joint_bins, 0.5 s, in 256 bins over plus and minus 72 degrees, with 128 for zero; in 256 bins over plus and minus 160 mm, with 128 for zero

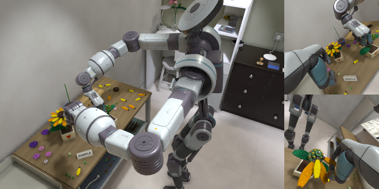R joints 95 6 -102 72 -53 73 82, 589 195 193, 0 6 -100, -88 47 3, 10, tips 24 36 133, 26 78 135, 9 54 88. L joints 107 84 -104 112 88 -44 -3, 602 439 303, 0 0 -100, -87 49 0, 14, tips 24 -34 133, 26 -82 135, 9 -54 93. Torso joints 545. Base. Camera -27 1146 1271, 24 -73 -64, -95 -31 0

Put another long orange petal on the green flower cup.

128 129 129 130 127 126 127 17 128 128 128 128 128 128 128 128 128 128 128 128 128 128 128 128 30 128 128 128 128 128 128 128 128 128 128 128 128 128
